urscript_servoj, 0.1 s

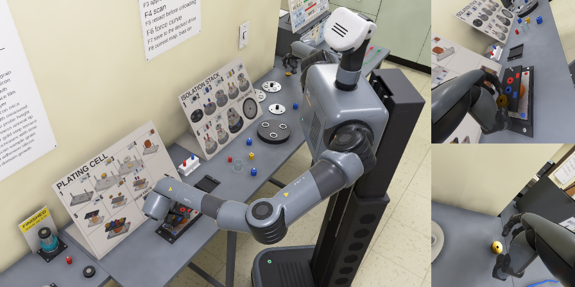R joints -41 51 47 49 69 -38 -1, -41 -882 36, 0 0 -100, 25 -97 0, 24, tips 17 19 108, 26 74 109, 6 44 75, -13 40 67. L joints 62 44 -71 76 111 -57 -67, 591 89 60, 1 0 -100, 11 99 0, 11, tips 17 -27 107, 25 -64 109, 6 -45 63, -14 -42 57. Torso joints 755. Base. Camera 505 948 1167, -6 -74 -67, -100 8 0
servoj([-0.7154, 0.8862, 0.8165, 0.8624, 1.2018, -0.6660, -0.0137]) # right
rq_move(193) # right
set_thumb([0.017, 0.019, 0.108]) # right
set_index([0.026, 0.074, 0.109]) # right
set_middle([0.006, 0.044, 0.075]) # right
set_ring([-0.013, 0.040, 0.067]) # right
servoj([1.0768, 0.7694, -1.2454, 1.3292, 1.9451, -0.9901, -1.1716]) # left
rq_move(227) # left
set_thumb([0.017, -0.027, 0.107]) # left
set_index([0.025, -0.064, 0.109]) # left
set_middle([0.006, -0.045, 0.063]) # left
set_ring([-0.014, -0.042, 0.057]) # left
set_torso([0.755])
set_base([0.000, 0.000, 0.0000])

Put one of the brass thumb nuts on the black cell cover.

set_middle([0.006, 0.044, 0.074]) # right
set_ring([-0.013, 0.040, 0.066]) # right
servoj([1.1280, 0.5869, -1.1952, 1.0409, 1.9845, -1.3217, -1.5844]) # left
rq_move(255) # left
set_thumb([0.019, -0.038, 0.104]) # left
set_index([0.025, -0.053, 0.104]) # left
set_ring([-0.013, -0.042, 0.056]) # left
set_base([0.000, 0.000, 0.0004])
